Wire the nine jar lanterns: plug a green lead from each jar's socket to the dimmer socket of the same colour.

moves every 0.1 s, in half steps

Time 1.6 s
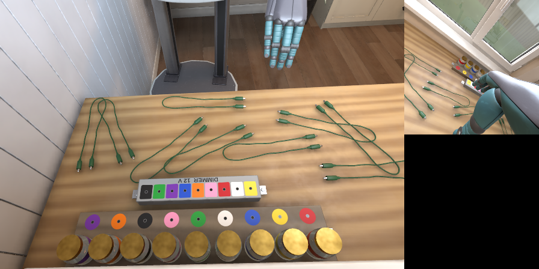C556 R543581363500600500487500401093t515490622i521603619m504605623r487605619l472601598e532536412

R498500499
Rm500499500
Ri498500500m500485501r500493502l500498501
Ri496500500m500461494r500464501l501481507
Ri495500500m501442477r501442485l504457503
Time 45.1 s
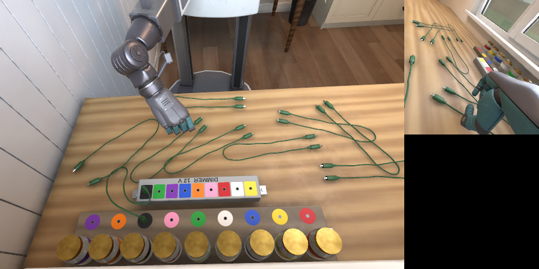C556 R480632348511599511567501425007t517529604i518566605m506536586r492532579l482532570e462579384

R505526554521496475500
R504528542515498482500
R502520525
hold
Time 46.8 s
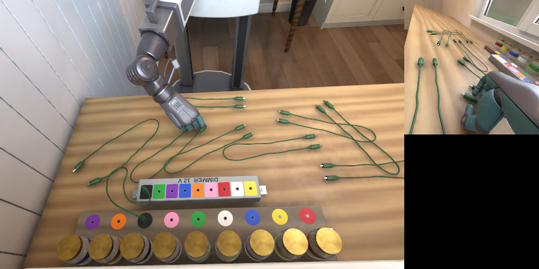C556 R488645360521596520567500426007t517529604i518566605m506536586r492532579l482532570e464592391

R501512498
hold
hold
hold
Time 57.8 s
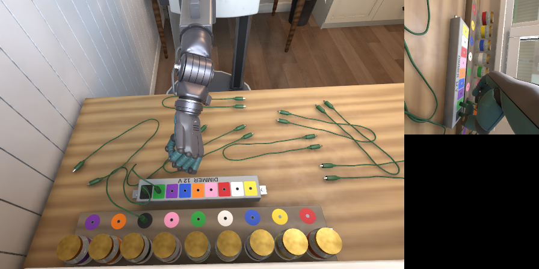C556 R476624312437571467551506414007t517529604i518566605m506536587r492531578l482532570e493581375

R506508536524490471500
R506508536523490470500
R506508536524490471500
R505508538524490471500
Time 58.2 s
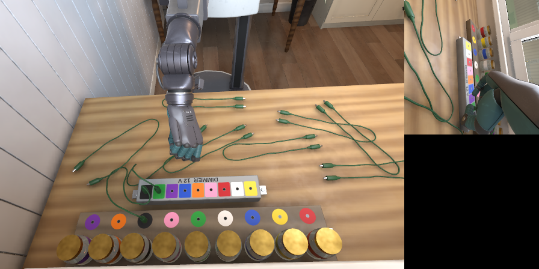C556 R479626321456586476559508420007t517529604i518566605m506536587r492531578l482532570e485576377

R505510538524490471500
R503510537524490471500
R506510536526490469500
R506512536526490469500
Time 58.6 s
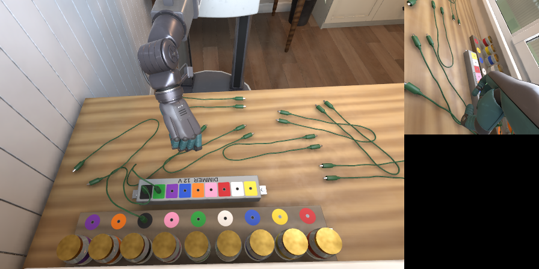C556 R481628329476597489567508426007t517529604i518566605m506536587r492531578l482532570e477574377

R505514538524490471500
R503514537524490471500
R503514537526492469500
R505516535527490471500
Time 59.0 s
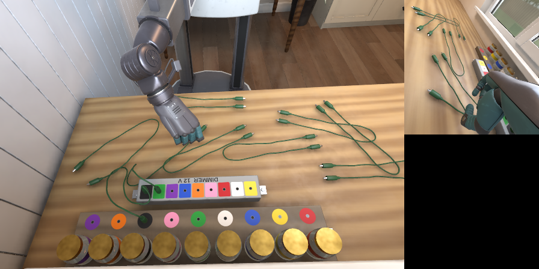C556 R484630338498600504574504433007t517529604i518566605m506536587r492531578l482532570e468577375

R505516535526490472500
R504518532525492474500
R504522529519494480500
R502522523513496485500
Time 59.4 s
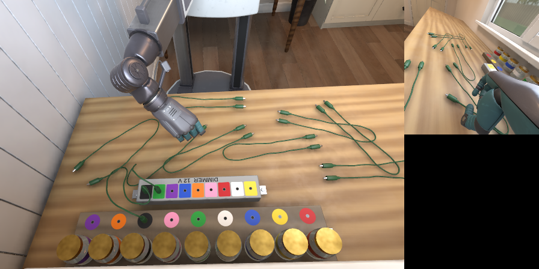C556 R486634345515597520578501438007t517529604i518566605m506536587r492531578l482532570e462583373

R500516513506498492500
R499508504503498497500
hold
hold
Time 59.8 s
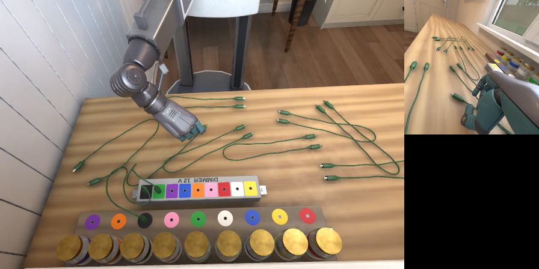C556 R486636347518596523579499439007t517529604i518566605m506536587r492531578l482532570e460585373

R507506504502504501500
R515512510502506501500
R520518514502506501500
R521524515500508500500
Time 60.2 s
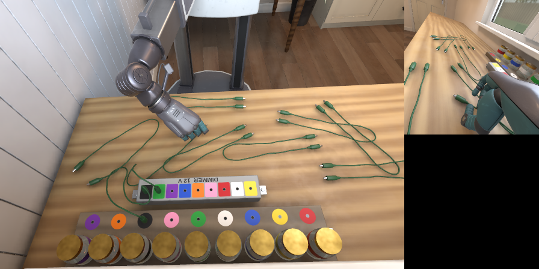C556 R489638349518596523577500437007t517529604i518566605m506536587r492531578l482532570e463587375

R517526511500506500500
R512526507500504500500
R507524504
R505522504
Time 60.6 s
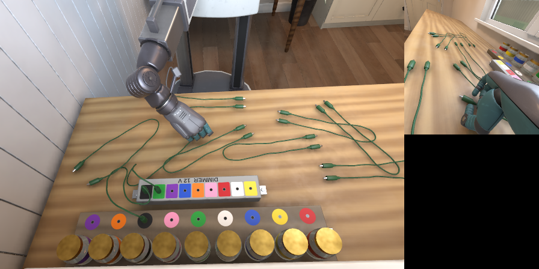C556 R492643351519596522575500434007t517529604i518566605m506536587r492531578l482532570e466591378

R502516501
R500512500
hold
hold
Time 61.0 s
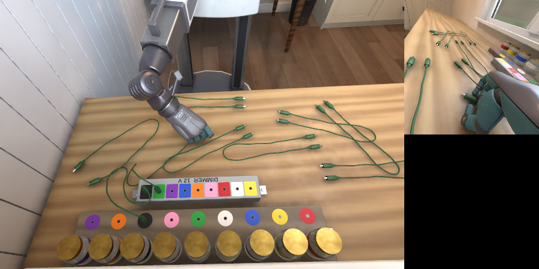C556 R492646351519596522575500434006t517529604i518566605m506536587r492531578l482532570e466593379

hold
hold
R498502499
hold
Ri500501501
R498504499
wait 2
Rt500504500i500497500
Rt500505500i500496500
hold
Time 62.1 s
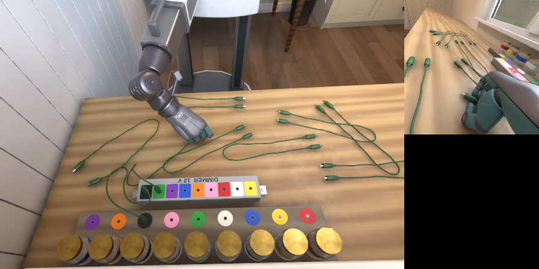C556 R492646351519596522575500434002t518533604i518563604m506536587r492531578l482532570e466594379

R500504500i501496500
Ri501496499
Rt500502500i501496499
Rt500500501i499500500
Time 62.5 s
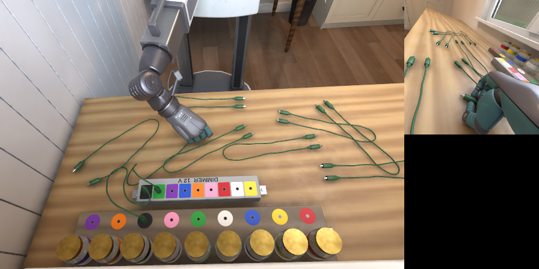C556 R492646351519596522575500434000t518534603i519559604m506536587r492531578l482532570e466594379

Rt500504498i500495497m500500498r500500498l500500499
Rt501510495i502490494m500498496r500499496l501499496
Rt501514492i503486491m500498496
Rm500498496r500499496l502499496
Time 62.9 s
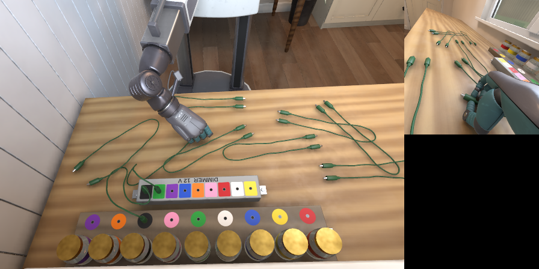C556 R492646351519596522575500434000t518536603i520558603m507534583r492530575l483531567e466594379

Rt501515492i502486491m500498496r500499496l502500496
R498498496m500498496r500499496l501500496
R498478480496500502500m500499496r500499496l501499496
R501456462492498504500t501514491i501488493m500499496r500499496l500499496
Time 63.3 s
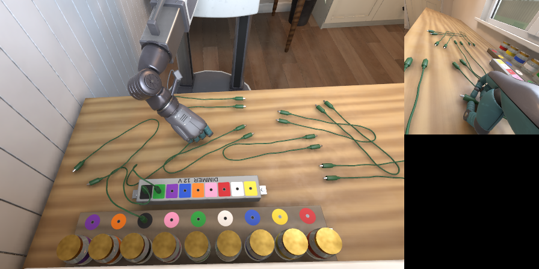C556 R492643349518596520575500434000t517536604i520557603m507532578r492529571l484531562e466592378

R501452446484496510500t501509494i500493497m500499496r500499496l500500496
R500462438474494515500t502507495i500495498m500499496r500499496l500500497
R498470433469492518500t502508494i500493496m500499496r500499496l500500498
R498474433468492520500t502510493i502490494r500500496l500500498
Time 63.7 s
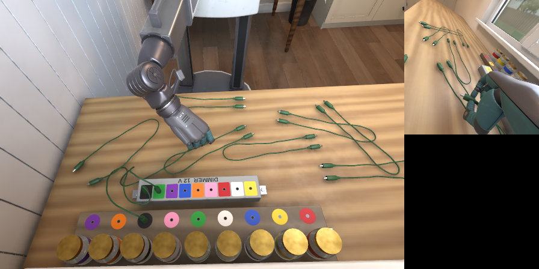C556 R492635335506600503579497438000t518537604i520558604m507531574r492528567l483531558e470584372

R500476432468492520500t501511493i502488493m500500497
R500480432468492520500t501513491i501487491r500500497
R498482431468492520500t502514490i500486490m500501498r500501497
R498484431468492520500t502515489m500501498
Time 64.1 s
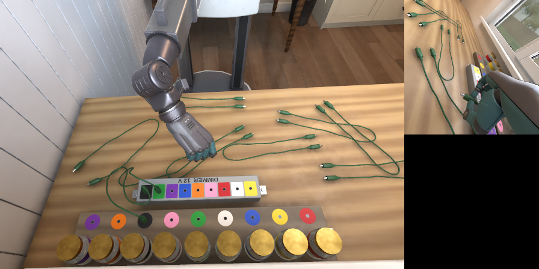C556 R491631320492598481583496444000t518537604i519558603m507532571r492529564l483531556e474580367

R498484431469492518500
R500486432469492518500t501515490i503486491
R499486429468492520500
R499486429468492520500
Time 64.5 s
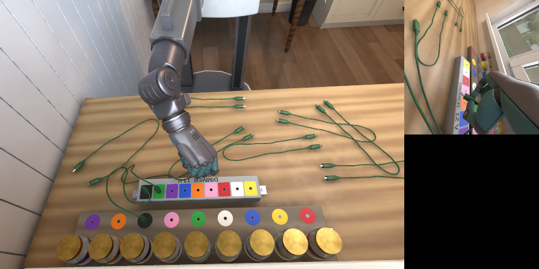C556 R490627304480589459587496450000t518537604i519558603m507532570r492529564l483531556e478580361

R498486431468492520500
R500488432468492520500
R500490432469492518500
R498494433472494518500
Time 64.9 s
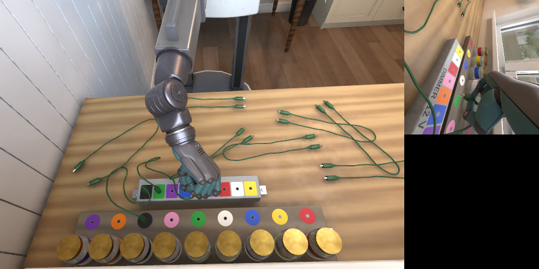C556 R490624289472575440590498456000t518537604i519558603m507532570r492529564l483531556e481582354

R498500443477494515500
R499504452483496512500
R499502470491498505500t501513491i502488493
Rt501509494i502492496
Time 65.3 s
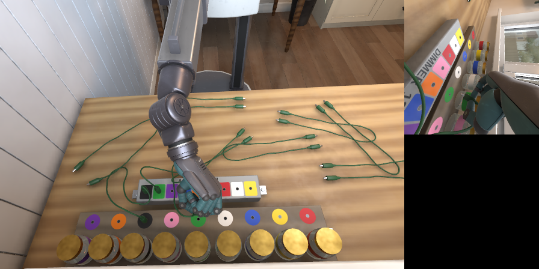C556 R490624280468566432591500458000t518537604i521558604m507532570r492529564l483531556e482585348

R498500499t500506495i500494497
Ri499494497
hold
hold
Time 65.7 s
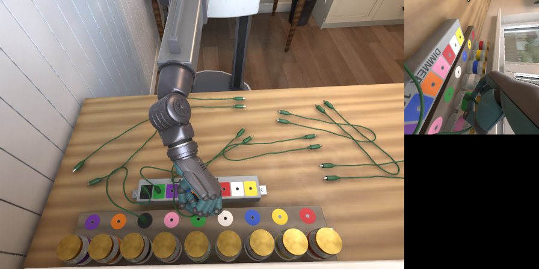C556 R490624280468566432591500458000t518537604i519559605m507532570r492529564l483531556e482585348

hold
R500512497485498506500t501508495i502491495
R498522496473498511500
R497526495471500513500t501509494i502489494
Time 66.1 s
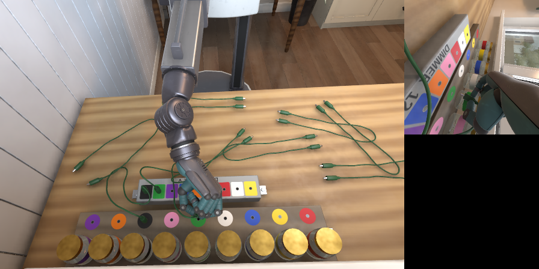C556 R490627279466556424591500459000t519537604i520559605m507532570r492529564l483531556e483590350

R497524495475500511500t500508494i501491494
R495522496482500509500
R496518499491500505500
R497512500496500502500
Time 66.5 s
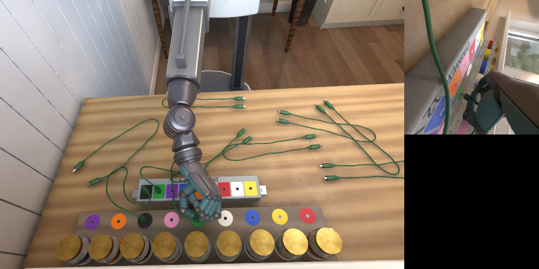C556 R489631278463545419591500459000t519537603i519558604m507532570r492529564l483531556e484598353

R500510500
R500508503
R501506508
R503506513t501509494i502490494
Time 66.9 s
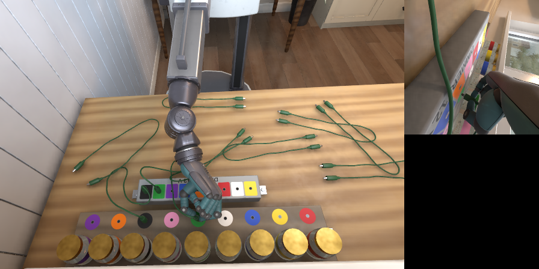C556 R489632280463545419591500459000t518537603i519559604m507532570r492529564l483531556e485600354

R504508511t501511493i503488493
R502508507t501513491i503486491
R500508500t502515490i503484490
Rt503517488i504483488
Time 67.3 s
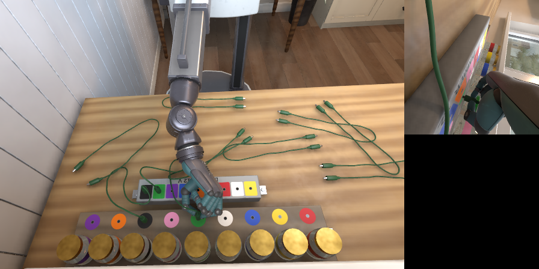C556 R490633281463545419591500459000t517537604i519558604m507532570r492529564l483531556e485601355

R498504499500500500500t504519486i504482487
R498504499
Ri504483488
Rt505522482i505481485l501500501
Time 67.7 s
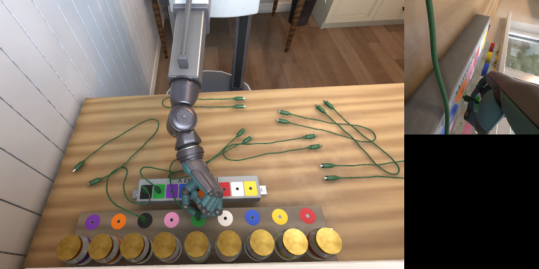C556 R490633281463545419591500459000t517537604i519557603m507532570r492529564l483531556e485601355

R500508500t506526477i506477481
R500512503t506526476i506477480
R498518499t505528475i506476479
R496520492
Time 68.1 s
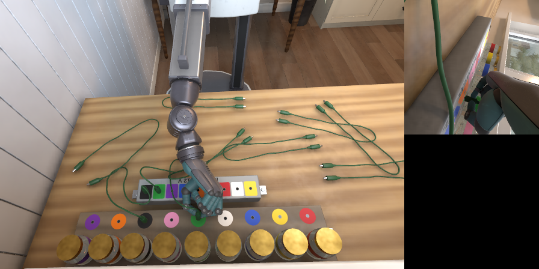C556 R490634281463545419591500459000t515538604i519558603m507532570r492529564l483531556e485602356

R496520492
R498520496
R498514499
Rt508527477i507475476
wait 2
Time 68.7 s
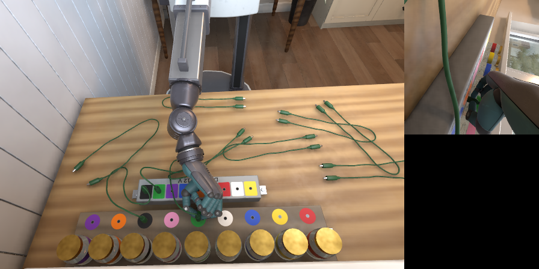C556 R490635281463545419591499458000t514538604i519558604m507532570r492529564l483531556e485603355

R498506499
R500500500
R500498500
R500496500
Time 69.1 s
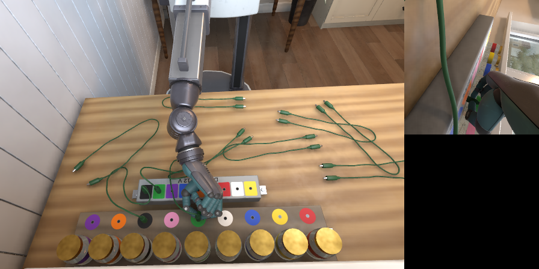C556 R490635281463545419591500459000t515538604i519558604m507532570r492529564l483531556e485602355

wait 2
Rt506527475
hold
Rt505522482i505479483
R498498499t501508495i501492495r500500499
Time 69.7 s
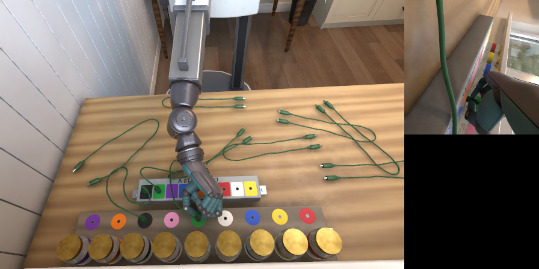C556 R490634281463545419591500459000t516538605i519557604m507532570r492529564l483531556e485602355

R498500499t500499500i500501500r500500499l499500500
R498500499r499500500l499500500
R500498503t500499500i500501500r499500500l501500500
R504494511t500499499i500501500r500500501l501500500
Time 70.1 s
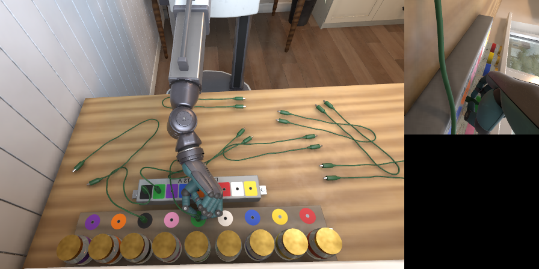C556 R490634281463545419591500459000t516536605i519559604m507532570r492529564l482531556e485602355

R507492519t500496501i500503501r501500500
R509492523t500493500i499506501m500500504r500500503l500500502
R508492522t501493501i499507501m500501508r499501506l500500508
R504496514t501496499m500503513l500500506
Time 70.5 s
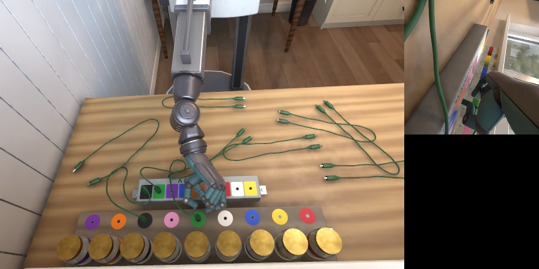C556 R492632285463545419591500459003t516530605i518564605m507532573r492529567l483531558e487600360

Rm500502511l500501509
Rt501500499m500502508r500500506l500501505
Rm500501503
R502496501m500501503r500501504l500501502
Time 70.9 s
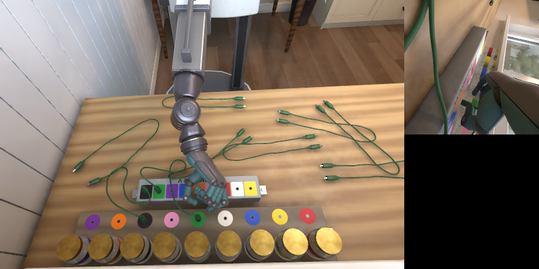C556 R492632286463545419591500459007t517529604i518567605m507535584r492530575l482531566e487600361

R505482512m499501502r500501503l500501502
R509468523l500501505
R508464525503508500500m500501501r500501502
R505470519505516497500
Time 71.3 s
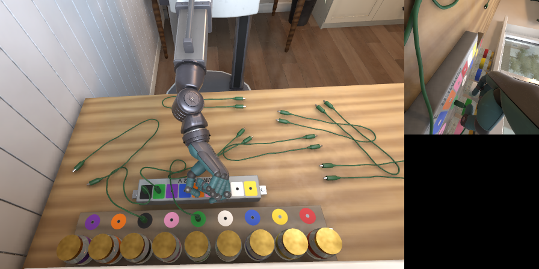C556 R494627290462546420590500457007t517529604i518567605m506536586r492531578l482532570e489595365

R501480514507520495500
R497486513505520497500
R497490513505518497500
R494494513505516497500
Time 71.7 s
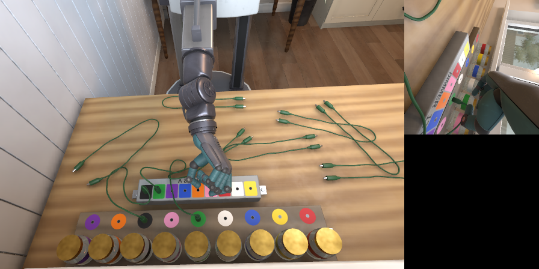C556 R494624293452550428583500445008t517529604i518567605m507536587r492532579l482532571e494591368

R495496512505516497500
R495496512504516495500
R494498510504518495500
R494498510505518497500
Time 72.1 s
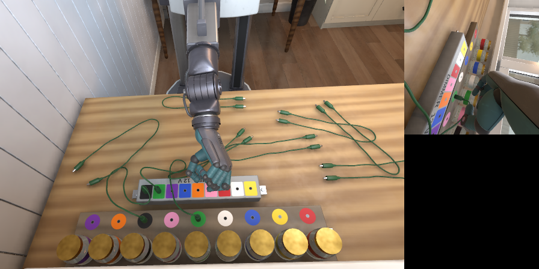C556 R493623296446554435576499435008t517529604i518567605m507536587r492532579l482532571e498589369

R493498512507520495500
R493498515506524492500
R492500519506528492500
R489500522506532492500
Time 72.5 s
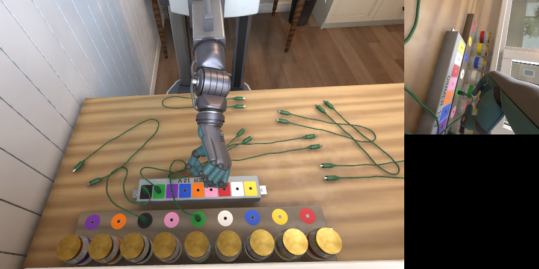C556 R491623300439559447565499424008t517529604i518567605m507536587r492532579l482532571e502586370

R486498523508536491500
R485498521507538488500
R482500521506538487500
R481500520506538487500
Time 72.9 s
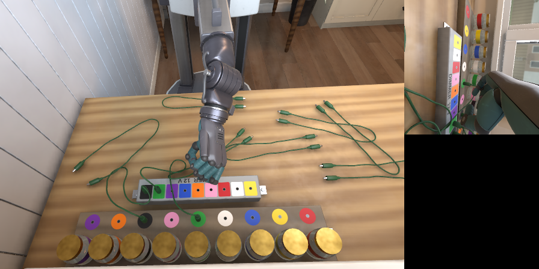C556 R488623306432566468542499409008t517529604i518567605m507536587r492532579l482532571e506584370

R481500520505538488500
R479500519505538488500
R477500518505538488500
R476500516503538487500
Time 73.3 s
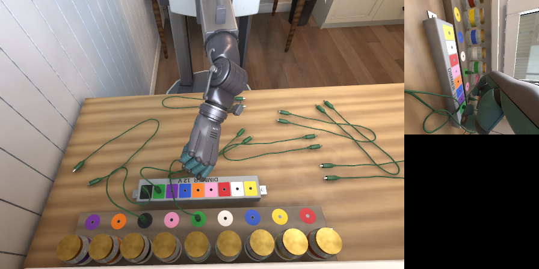C556 R484623311433573489516499401008t517529604i518567605m507536587r492532579l482532571e508581368

R476500514502538486500
R476500514500538487500
R476500514500538487500
R473502514500538487500
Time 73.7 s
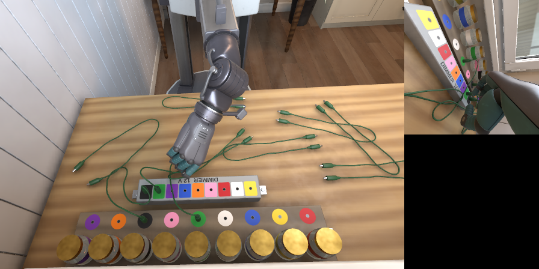C556 R479624315440580506488499401008t517529604i518567605m507536587r492532579l482532571e508579364

R473502514499538486500
R474500512497536487500
R473498511496536489500
R473500511495538488500
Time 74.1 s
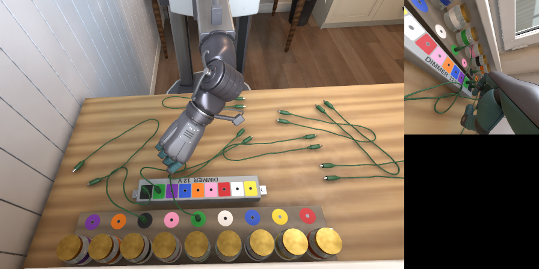C556 R474624318451585519462499407008t517529604i518567605m507536587r492532579l482532571e505577360

R473500511495538488500
R475500511496534489500
R485500506497522495500
hold
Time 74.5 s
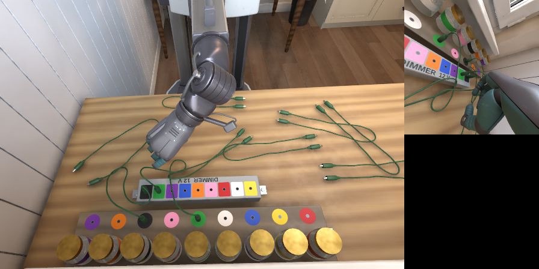C556 R470624320463589526441499419008t517529604i518567605m507536587r492532579l482532571e502576357

hold
R486500504497516495500
R475500508493530489500
R471500510491536489500
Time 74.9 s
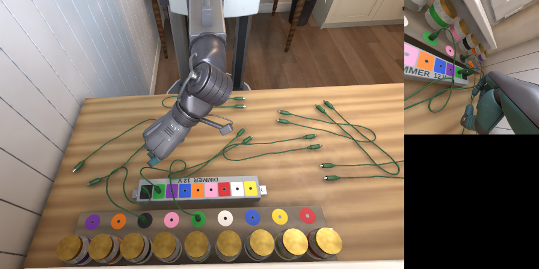C556 R468624321470591527433499426008t517529604i518567605m507536587r492532579l482532571e500575356

R474500509492538491500
R473500511491538492500
R471500510491538492500
R472502508488538493500
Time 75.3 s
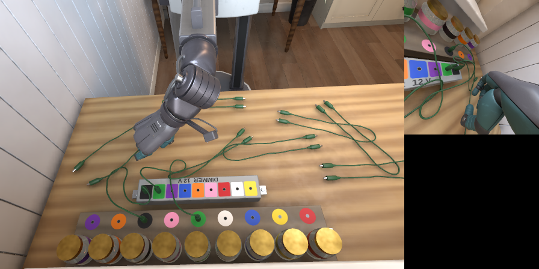C556 R463624324483595527415500447008t517529604i518567605m507536587r492532579l482532571e495574353

R474502507488538493500
R472502508488536495500
R472500508488536495500
R472502505488538495500
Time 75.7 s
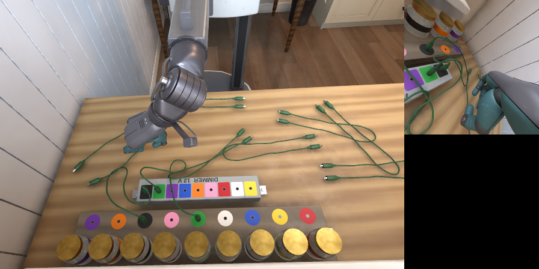C556 R458625325494598521404500472008t517529604i518567605m507536587r492532579l482532571e489574351

R472502505488538498500
R472504505488536498500
R473504504487536500500
R472506503487538500500
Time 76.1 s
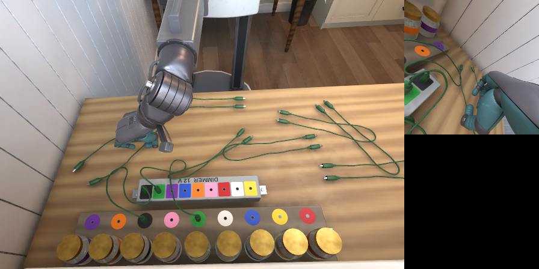C556 R453626326500599512400500499008t517529604i518567605m507536587r492532579l482532571e484574349

R472506503487538500500
R473506501487536503500
R473506501487536503500
R472506500487538503500
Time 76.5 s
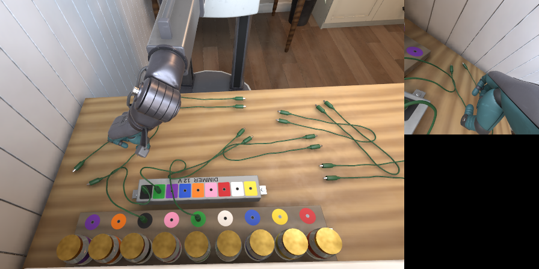C556 R447627326501600503403500526008t517529604i518567605m507536587r492532579l482532571e479575346

R473508498489538504500
R474510497489538507500
R474510494489538507500
R474510494489536507500
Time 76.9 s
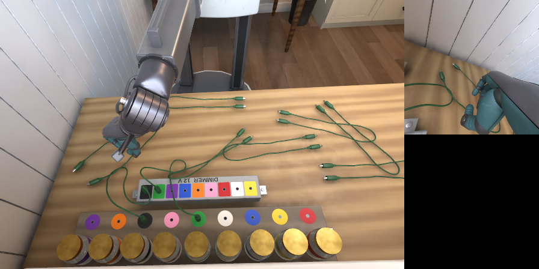C556 R442629326497600494415500552008t517529604i518567605m507536587r492532579l482532571e474577342

R474510494489536507500
R475512492489538509500
R476512491489538509500
R478514489492536509500
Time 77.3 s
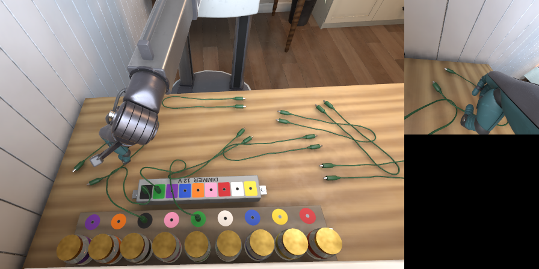C556 R436631324488599488432500573008t517529604i518567605m507536587r492532579l482532571e469580336

R476514488492536509500
R476516485494538510500
R474516484494536510500
R479516485495530509500
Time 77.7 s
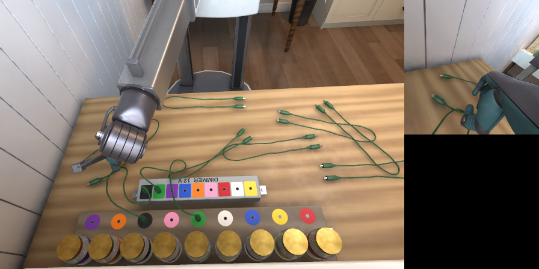C556 R431634321477597488454500589008t517529604i518567605m507536587r492532579l482532571e464584328

R483514486496522507500
R491508492497512503500
R495502496499504502500
hold
